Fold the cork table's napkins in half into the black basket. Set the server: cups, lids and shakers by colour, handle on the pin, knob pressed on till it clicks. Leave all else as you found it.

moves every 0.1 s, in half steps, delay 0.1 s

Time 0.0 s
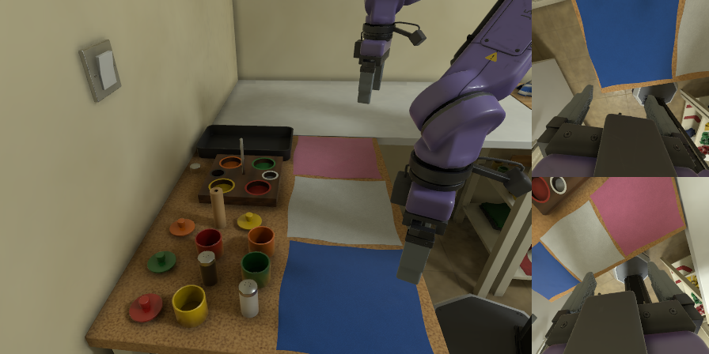C533 R562574453500600500546500589094e640508481 L553594340500600500545500589094e611487373

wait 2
R498502502502500502500
R492504506506502508500
R486508512512502514500e502498504
R478510515517504520500e504498506
R470510515519502527500e504496508
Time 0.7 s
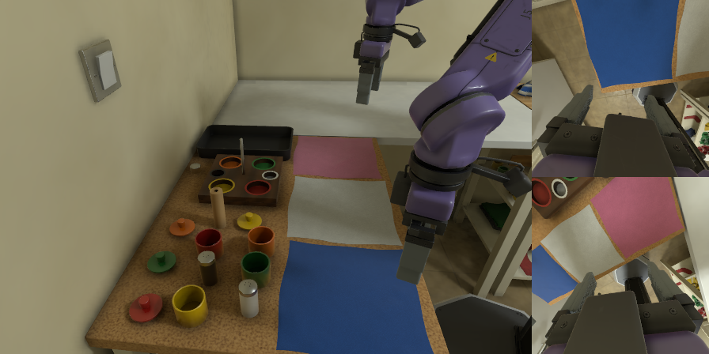C533 R561575454497600503546499589094e640508481 L553594340500600500545500589094e611487373

R460508513519502533500e506494510
R454504507519498543500e508492512
R448496495517496550500e508492512
R443488476514490558500e510492514
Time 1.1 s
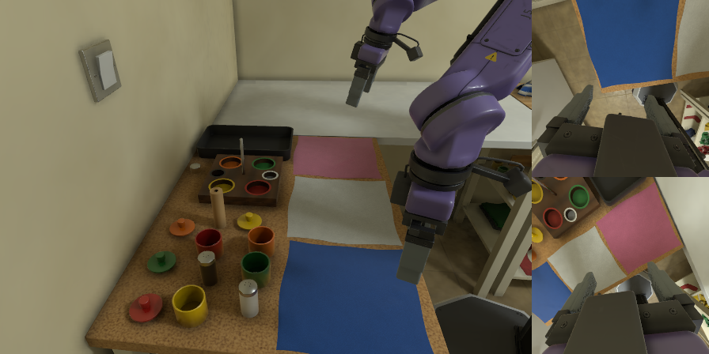C533 R555576456479597514548498588094e641507483 L553594340500600500545500589094e611487373

R443478452506484564500e512492514
R448468421496474568500e514490516
R459458391486464568500e514490516
R478450363476456565500
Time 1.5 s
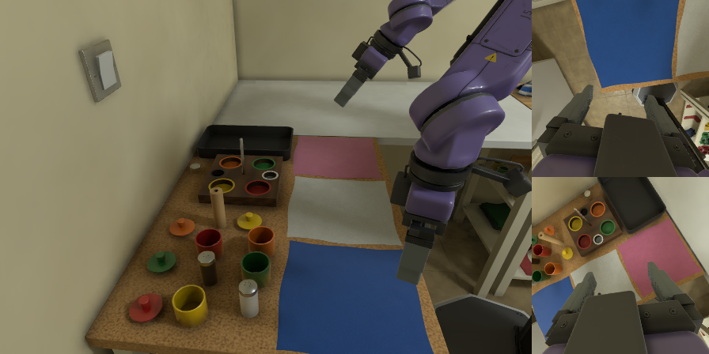C533 R544573448442580514537511592094e644505486 L553594340500600500545500589094e611488373

R503448338466448557500
R533450321457440545500e512492514
R559458316453434533500e510494512
R583470324452432517500e508494508
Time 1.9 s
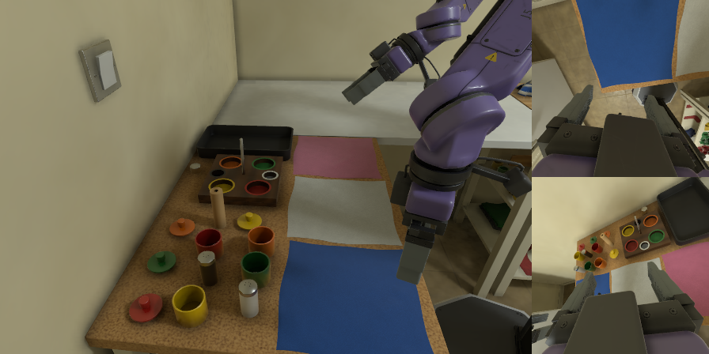C533 R544566425421560485507533594094e645504487 L553594340500600500545500589094e611488373

R601488339456432501500e504498504
R614506361462436487500e500500502
R617524389471440473500e498502498
R616544417481446463500e494502494
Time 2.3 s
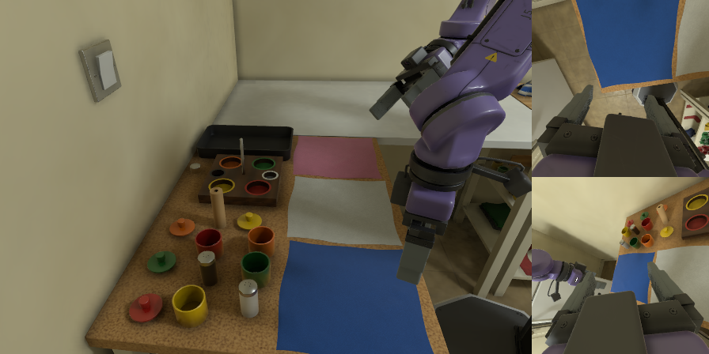C533 R559562397432546443471555578094e646503488 L553594340500600500545500589094e611488373

R610558445493454454500e494504490
R603574471505462448500e492504486
R596586497518472445500e492504486
R587592522530480445500e492504486
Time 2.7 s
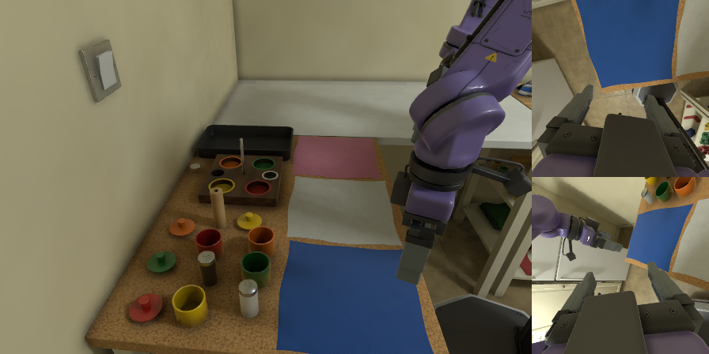C533 R578570386463553424466568565094e645504486 L553594340500600500545500589094e611488373

R577596542539488449500e492504484
R564594560547494453500e492504484
R552588573551502457500e492504484
R540580583555508464500e492504486
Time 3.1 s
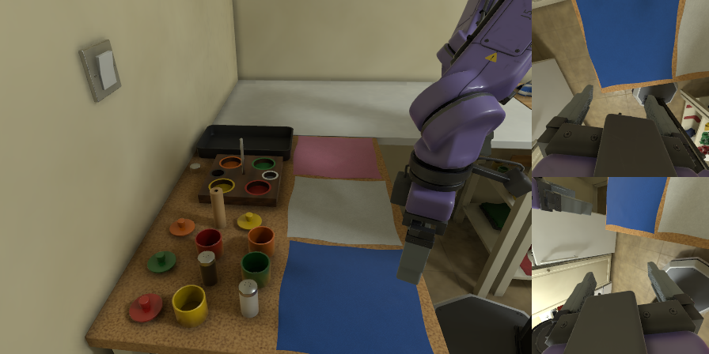C533 R593588393491577437481561577094e644504484 L553594340500600500545500589094e611487373

R529572591555512470500e494504486
R517562594555516478500e494504486
R509550592554518484500e494502486
R500540586550518493500e496502488
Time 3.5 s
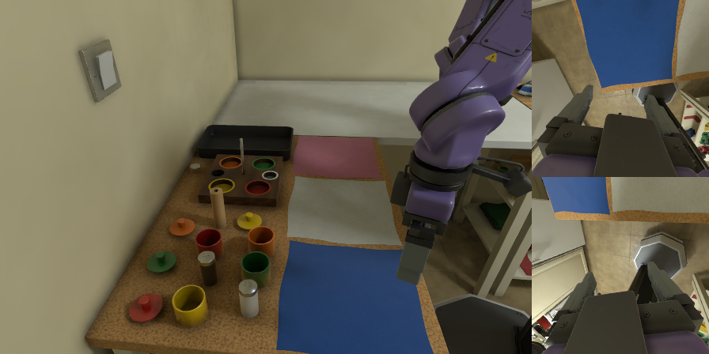C533 R597598405502592461494539592094e643505482 L553594340500600500545500589094e611488373

R496530580546518497500e496502488
R492522570540516499500e496502490
R492514560532516501500e498500492
R491510548526512503500e498500494
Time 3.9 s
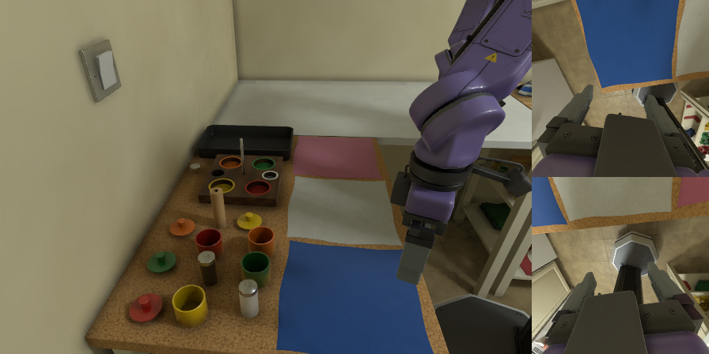C533 R597604420502599489506511599094e642505481 L553594340500600500545500589094e611487373

R493508536520510503500e500500496
R495504522
hold
hold
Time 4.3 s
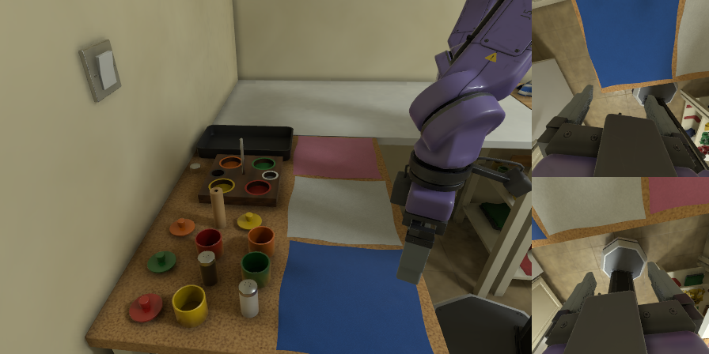C533 R596606426500600499511501599094e642505480 L553594340500600500545500589094e611488373

hold
R498500498 L496502512500498500500
R492502496500500500494 L493506526500496500494
R484504492 L483512550500494500500
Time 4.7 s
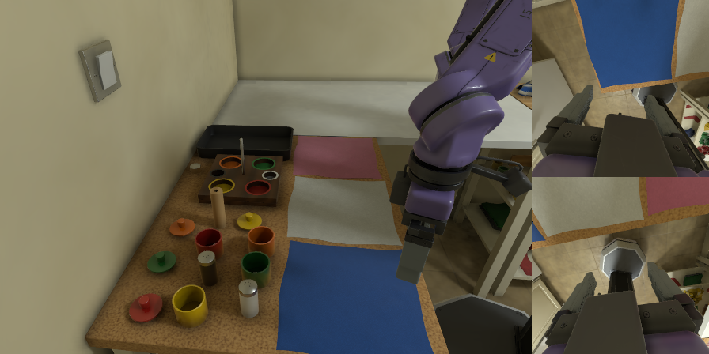C533 R595606426500600500511500599089e642506480 L553594341500600500545500590094e611488374

R476506491500500500494 L476516573500492500490
R472508489 L469520589500490500500
R468510487500500500496 L467522597500488500495
R468510487 L467524601500486500500
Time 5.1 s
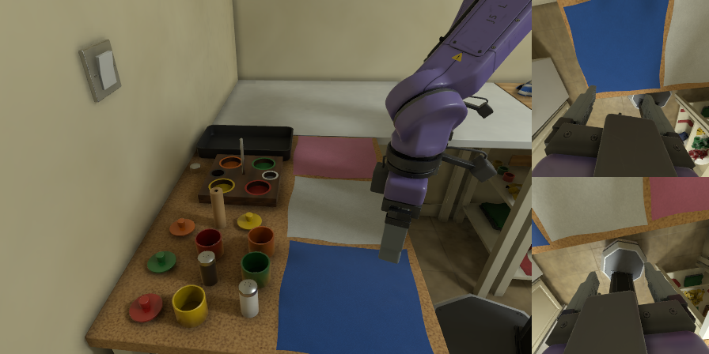C533 R591607424500600500511500599079e639508477 L548597354500600500540500592079e609490381

R468510485500500500495 L467524603502486500495
R468510485 L467524603502488500500e487530550
R468510487500500500495 L465524601502488500496e485532548
R468510487 L465524601500488500500e483528535
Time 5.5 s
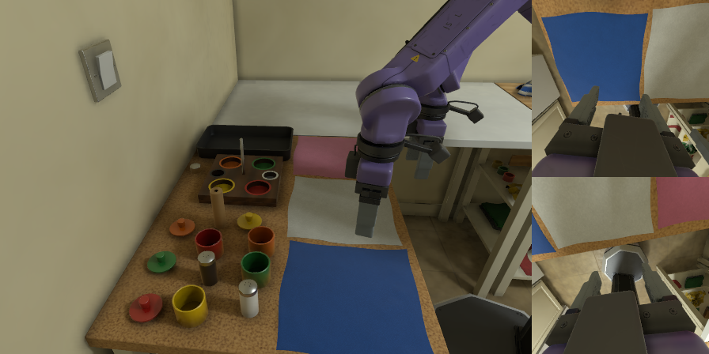C533 R585609422501600500511500599069e636512474 L542601371500600500532500595070e607495389

R468508487500500502496 L465524601500488500495e481522519
R468508485 L467524601500488502500e478522513
R468508485500500502495 L467524601502486502495e474524511
R468510485e480536493 L467524601502486502500e472528515
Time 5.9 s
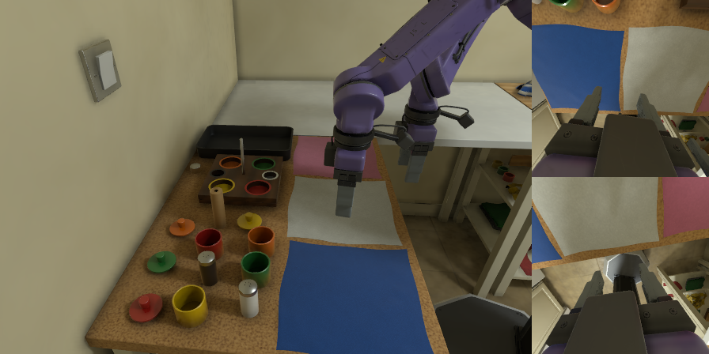C533 R580610419500600500511500599060e633516471 L536605388500600499525501597060e603500393

R468510485500500500496e476544499 L465524603502486500496e470532513
R466510487e476550503 L465524603502488500500e471540521
R466510487500500500495e478550501 L465524601500488500496e471544523
R468512487e480548497 L467524597500488502500e471546523
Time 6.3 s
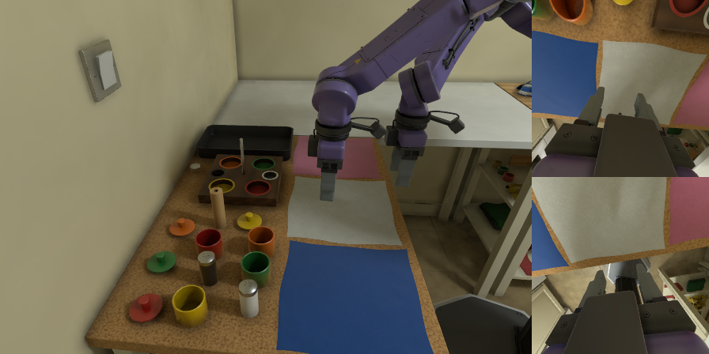C533 R574612417500600500511500599051e630524471 L530610405501600500518500598052e598506396

R472516487e482546493 L469528591500488502500e466548515
R478528489e484548494 L476538575502490502500
R482542493e484554498 L482550555
R490558496e486554500 L489562530502496500500
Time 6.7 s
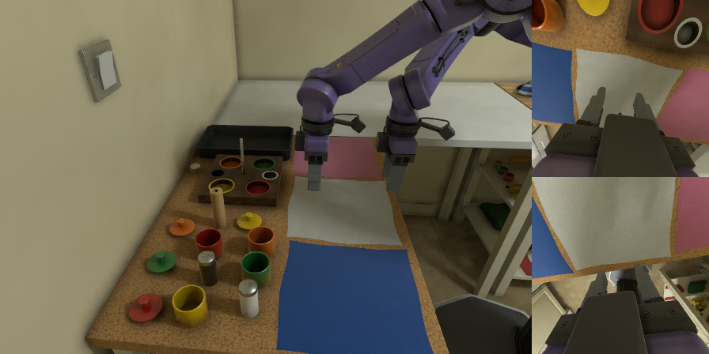C533 R570615415500600500511500599051e627530470 L526614418500600499512501599052e594512398

R494564498e488554502 L494566514500498500497
R500556498e490546502 L498558504500498500497
R500542500e492536502 L500542500
R502524500e496522504 L502524500
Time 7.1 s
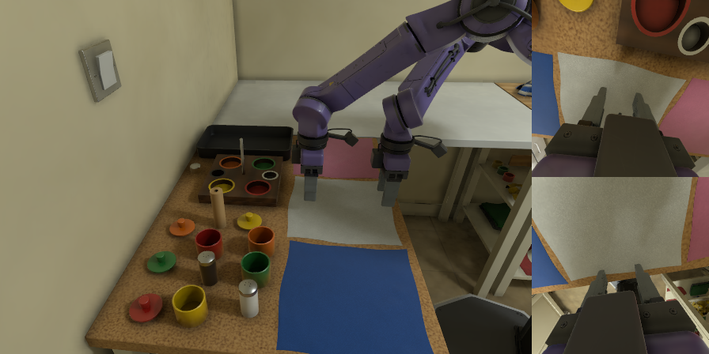C533 R569626415500600500511500599051e625541470 L525626421500600500511500599049e589521401

hold
L500502500
hold
hold
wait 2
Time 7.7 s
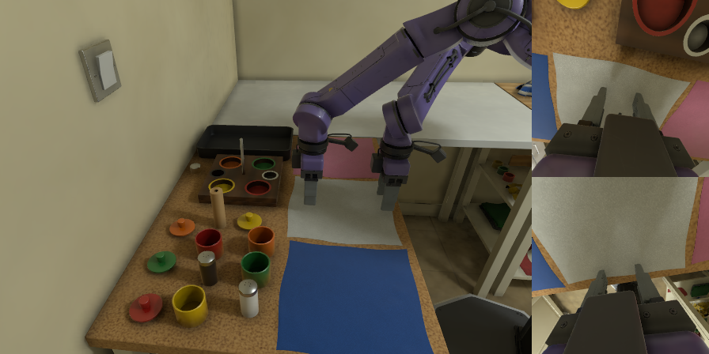C533 R569627415500600500511500599051e625542470 L525627420500600500511500599049e589522401

R500506500 L500504500
R500512500 L500512500
R500522500 L500522500
R500526502e498524506 L500528500
R500528502e498526506 L500528500
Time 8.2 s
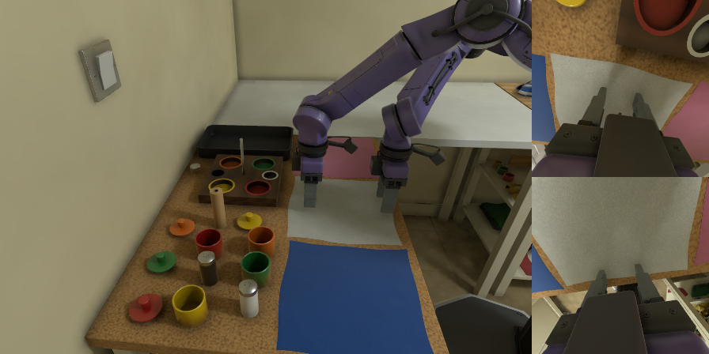C533 R569630415500600500511500599051e624544470 L525630420500600500511500599049e588523401

R500524502e498528508 L500524502
R500518502 L502518500
R500514500 L502512500
L500508500
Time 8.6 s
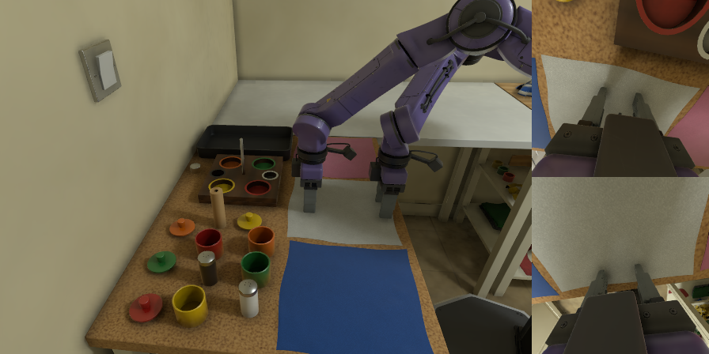C533 R569633415500600500511500599051e624547471 L525633421500600500511500599049e587525401

R500510500500500500497 L500510500
hold
hold
hold
hold
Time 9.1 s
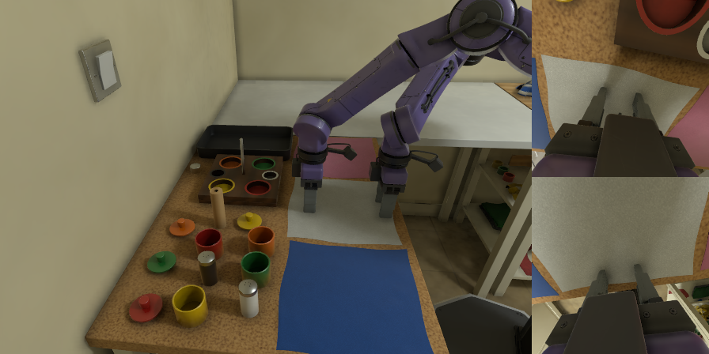C533 R569633415500600500511500599049e624548471 L525633421500600500511500599049e587526401

R500508500500500500494 L500508500500500500494
R500506500500500500490 L500506500500500500490
hold
R500506500500500500497 L500506500500500498497
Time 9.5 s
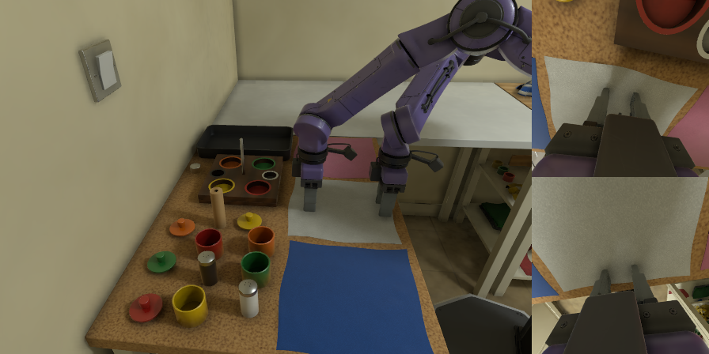C533 R569633415500600500511500599040e624547471 L525633421499600500511500599040e587526401

hold
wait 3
R498500500 L498502500
hold
hold
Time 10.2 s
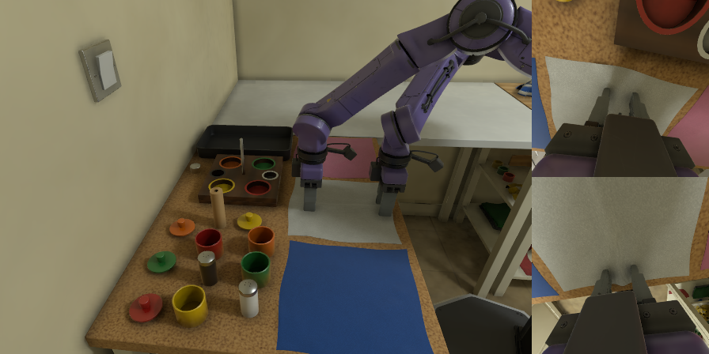C533 R569633415500600500511500599037e624547471 L525633421500600500511500599037e587526401

hold
hold
R500504500 L500504500
R500508500 L500508500
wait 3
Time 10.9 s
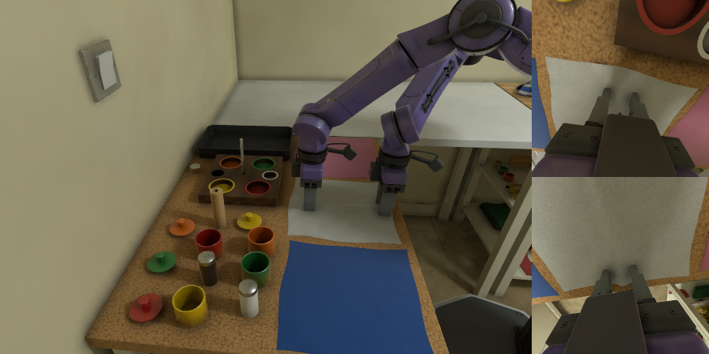C533 R569633415499600500511500599037e624547471 L525633421500600500511500599037e587526401

R500508500500500500493 L498508500500500500493
hold
hold
hold
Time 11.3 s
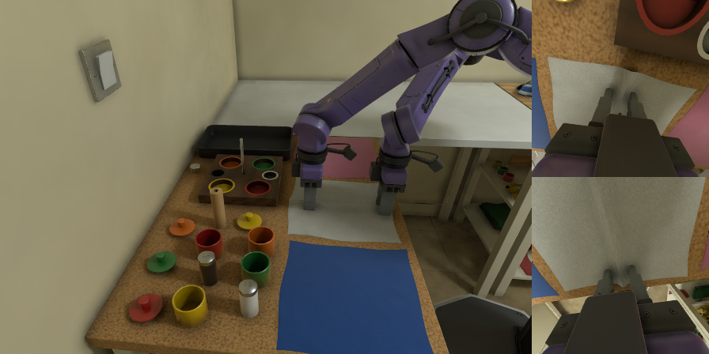C533 R569633415499600500511500599030e624547471 L525633421500600500511500599030e587526401

R498508500500500498492 L500508500500500500492
hold
hold
R498508500500500500500
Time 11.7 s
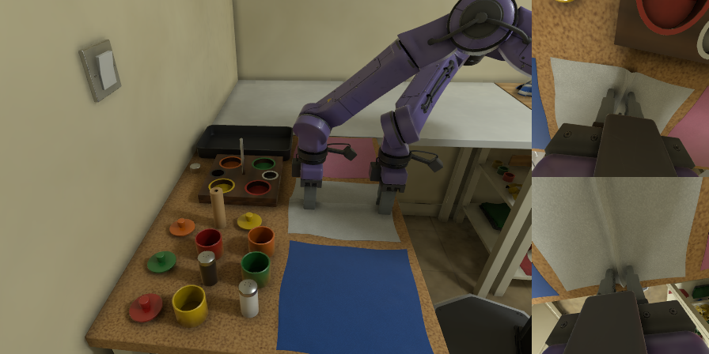C533 R569633415500600500511500599023e624547471 L525633421500600500511500599023e587526401

R500508500500500500493 L500508500500500498493
hold
R500508500500500500492 L498508500500500498492
L498508500500500500500
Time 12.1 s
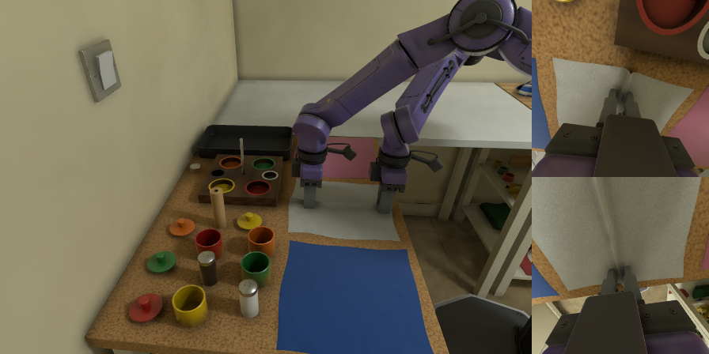C533 R569633415500600500511500599008e624547471 L525633420500600500511500599008e587526401

hold
R498508500500500500495 L500506502500500500495
hold
hold
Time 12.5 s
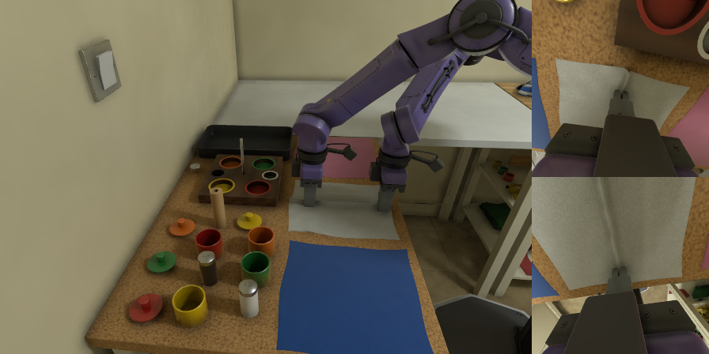C533 R569633415500600500511500599002e624547471 L525633421500600500511500599002e587526401

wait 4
R498506502
hold
hold
R498502500 L500502500
R500496500 L500496500
R500484500 L500484500
R500472500 L500472500500502500500
R500458500500502500500 L500458500
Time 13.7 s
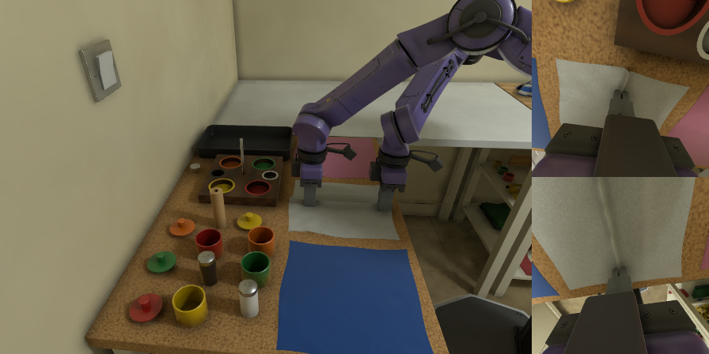C533 R569632415500600500511500599002e624546471 L525632421500600500511500599002e588524401

R502452500 L502450500
R502446500e504474510 L502446502500502502500
R500444502 L502444502
R500438502500500502500 L502438502500502502500
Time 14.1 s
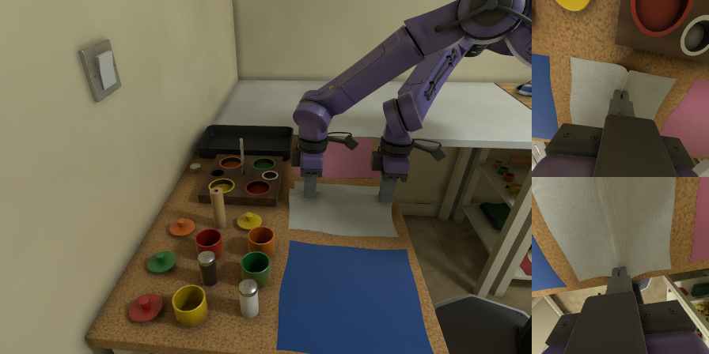C533 R569625415499600500512500599002e625542472 L525625421500600500512500599002e590520400

R500434504 L500434502500500502500
R502430504500500504500 L502430500500500504500
R502430504500498504500e510462516 L502430502500498504500
R498430508500498506500 L498430504500498506500e522458483
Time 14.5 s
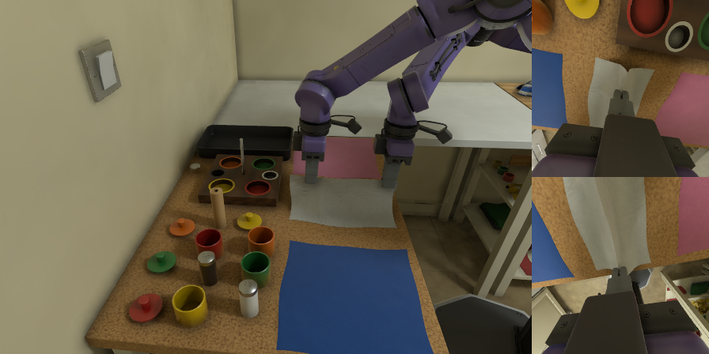C533 R569613415498600500512500599002e626534474 L525613421498600500512500599002e595512399

R494432512502496508500 L496432508502496506500
R489436520502496508500 L488436512502496508500
R481442527502494510500 L480440517502494510500
R473448535502492512500 L473446525504492512500
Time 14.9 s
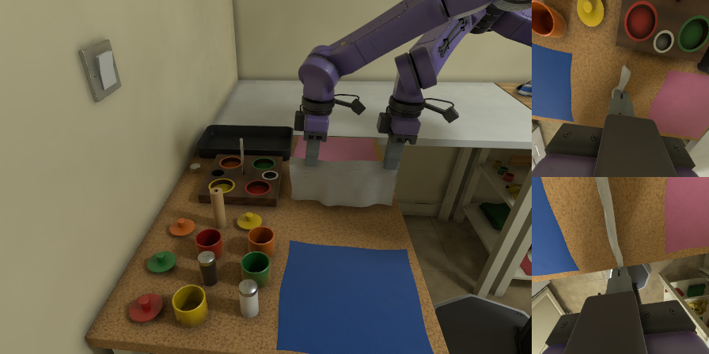C533 R568601418493600501510500599002e628528477 L524601422494600501510500599002e598507397

R467452543504490514500 L467452531504490514500e506496500
R463454547504490514500 L465454533504490514500e500498496
R463454549506490514500 L463456533504490516500e498500498
R461454547506490514500 L463456533504490516500
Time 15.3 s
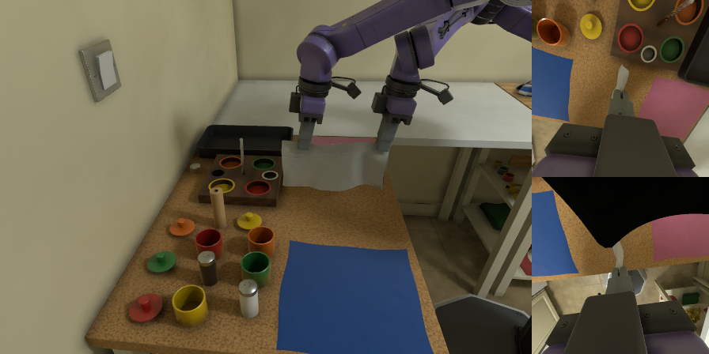C533 R563593425486599502505498600002e630524481 L518593427486599502505498600002e598506397

R463454547506490516500e509492526 L463456533506490516500
R463454547504490516500 L463454533504490516500
R461454549504490516500 L463454533504490516500
R461456549504490516500 L463454533504490516500
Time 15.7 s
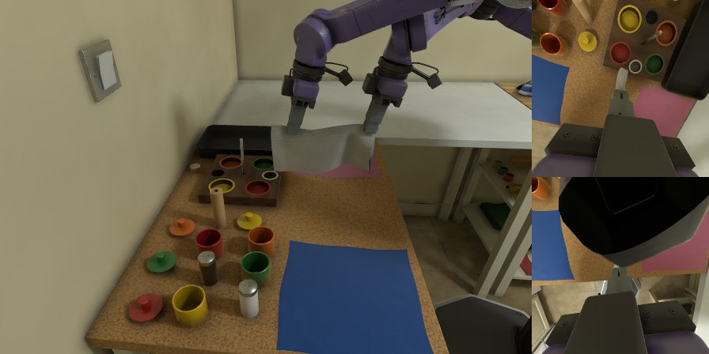C533 R556585432477597504499495600002e632523486 L512585432477597504499496600002e598508398

R461456547504490514500 L463456533506490514500
R465458543504490514500 L465458529506492514500e488510500
R469462539504492512500 L469464525504492512500e488510498
R477472529504494510500 L477472521502494510500
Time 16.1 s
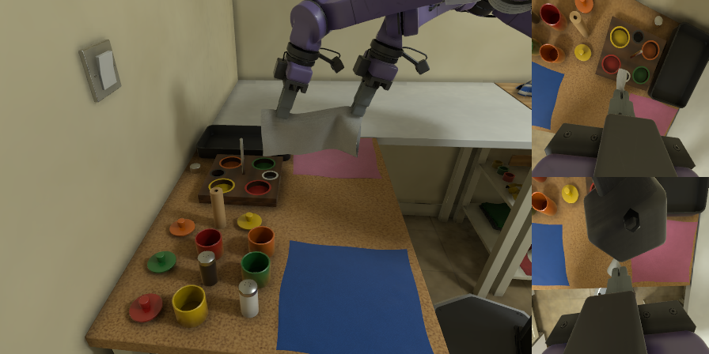C533 R550578440469595505494493600002e634521489 L506578438469595505494493600002e597509399

R485480520502496506500 L484480514502496508500
L490488508
hold
hold
